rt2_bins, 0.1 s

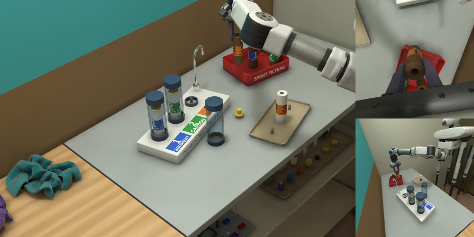R 834 -102 1051, 1 0 -100, 95 31 1, 35. Base. Camera -278 1194 1949, 61 -53 -59, -70 -71 -8

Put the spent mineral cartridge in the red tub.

0 127 115 116 129 128 127 255 128 128 128
